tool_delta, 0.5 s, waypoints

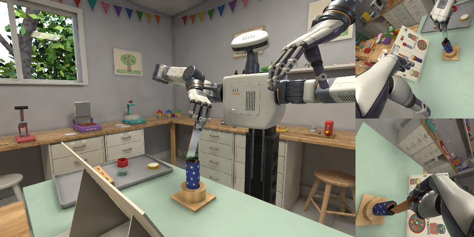R 70 119 648, -24 96 -15, 35 -6 -93, 0, tips 15 39 124, 25 50 125, 6 51 125, -10 43 56, -22 41 51. L 288 -14 449, 0 100 0, 100 0 -9, 96, tips 15 12 123, 21 -106 124, 4 -106 125, -13 -107 122, -28 -104 102. Base. Camera 389, 0 14 99, 100 2 0

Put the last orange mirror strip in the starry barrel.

R501500507497497502500t505537479i493482490m498480487r500499500l501499501 L501499500 B500500500
